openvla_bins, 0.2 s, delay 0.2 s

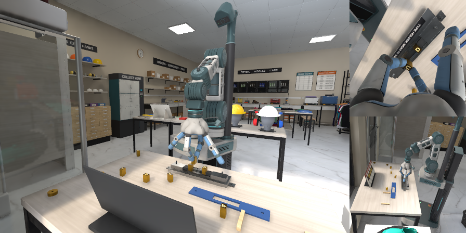R 79 161 671, -1 99 12, -61 9 -79, 16, tips 0 -17 156, 114 0 147, 0 18 156, -122 0 139. Base. Camera 324, 1 -99 -12

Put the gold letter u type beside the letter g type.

128 135 129 128 130 128 2 128 128 128 128 128 128 128 128 128 128 128 128 128 128 128
